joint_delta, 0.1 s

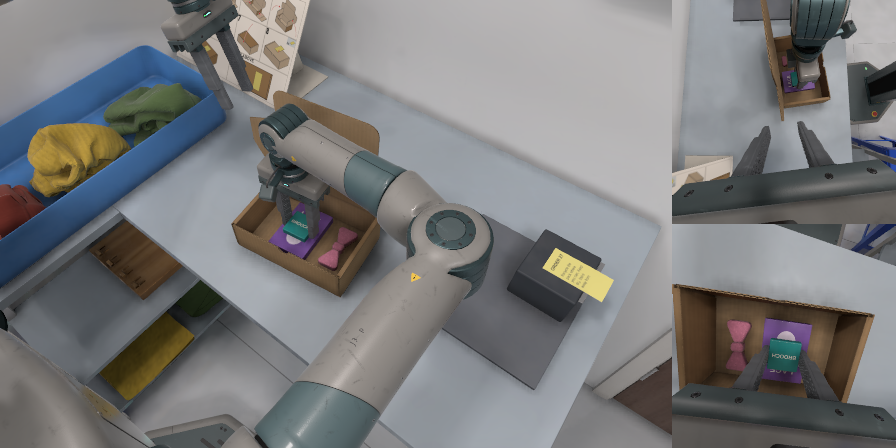R joints 93 11 -95 92 -88 86 -102, 593 33 35, 1 0 -100, -4 100 0, 53. L joints 127 36 -122 82 -46 76 -53, 661 210 252, 0 -31 -95, -100 -3 1, 50. Torso joints 564. Base. Camera 157 -362 828, 49 34 -81, 54 -84 -3

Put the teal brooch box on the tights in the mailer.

R501500500499501501500514 B500500500
